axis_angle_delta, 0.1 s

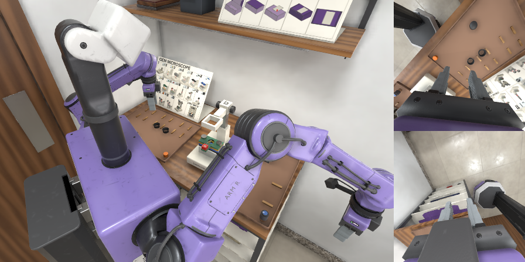R 531 -389 172, 0 0 -100, -98 -22 0, 36. L 330 448 231, 1 -1 -100, 54 84 0, 46. Base. Camera 6 -408 812, 43 64 -64, 83 -56 0

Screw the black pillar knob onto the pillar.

right position: 0.0 0.0 0.0; rotation: -0.73 -0.67 0.13 0.1
left position: -3.8 4.4 -4.9; rotation: 0.03 0.04 1.00 22.0
base: 0.0 0.0 0.0
